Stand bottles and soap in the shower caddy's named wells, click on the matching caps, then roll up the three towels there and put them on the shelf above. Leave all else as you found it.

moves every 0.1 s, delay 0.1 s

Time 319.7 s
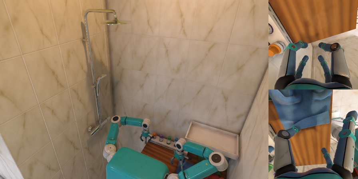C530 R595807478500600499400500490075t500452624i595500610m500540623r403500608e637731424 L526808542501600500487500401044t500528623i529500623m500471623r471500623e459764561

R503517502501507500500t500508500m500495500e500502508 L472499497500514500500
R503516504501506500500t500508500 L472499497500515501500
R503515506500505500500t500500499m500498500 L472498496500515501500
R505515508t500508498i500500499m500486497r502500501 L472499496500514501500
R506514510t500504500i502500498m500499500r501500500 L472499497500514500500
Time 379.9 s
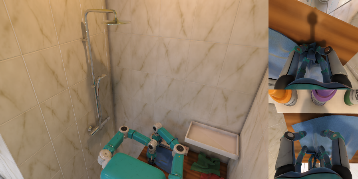C530 R559817541500600500528500404052t500467623i533500623m500533623r467500623e592772477 L543835505500600500419500442015t500514624i517500625m500486625r484500625e480778540

Lt500492497i488500495m500513494r512500494
Lt500486492i478500488m500523487r521500486
Lt500480488i471500481m500530480r529500479
Li472500482
Lr527500482
Li474500483
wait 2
L499498499
L497495499
L495492498
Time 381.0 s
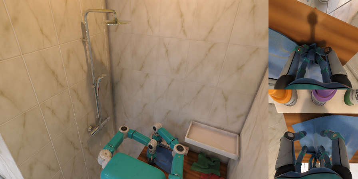C530 R559817541500600500528500404052t500467623i533500623m500533623r467500623e592772477 L542834505500600500419500442010t500511623i514500623m500487624r488500623e479778540

L494490498
L493488498
L492488498
L491489497
L491491498500501500500
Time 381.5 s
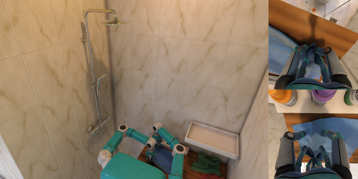C530 R559817541500600500528500404052t500467623i533500623m500533623r467500623e592772477 L538829504500600500419500442009t500511623i514500623m500488624r488500623e477775542

L489494498500505500500
L488497498500508500500
L487499498500508500500
L488500498500508500500
L488501498500508501500
